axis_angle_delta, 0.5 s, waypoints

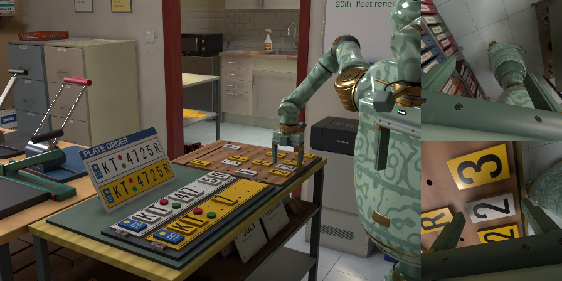R 33 -624 48, 2 1 -100, -55 83 0, 91. L 364 266 357, 0 0 -100, 0 -100 0, 110. Base. Camera 939 810 629, -37 -89 -28, -92 38 -1

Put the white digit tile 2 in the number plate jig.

right position: 0.0 0.0 -1.4; gripper: 5.1
left position: 0.1 -0.1 0.1; rotation: -0.21 -0.94 0.26 0.1
base: 0.0 0.0 0.0
